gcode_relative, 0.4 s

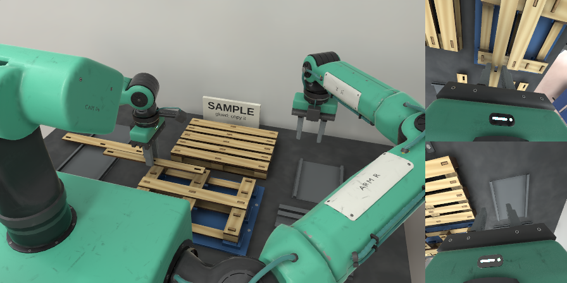R 701 -299 128, 0 0 -100, 0 -100 0, 45. L 524 104 95, -1 0 -100, -100 0 1, 24. Base. Camera -162 -291 731, 76 24 -60, 30 -96 -1

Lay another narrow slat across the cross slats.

T1 G91 G1 X0.1 Y-0.3 Z-0.2
T2 G91 G1 X-7.4 Y-91.3 Z-2.4 A0.0 B0.0 C0.0 S0.0
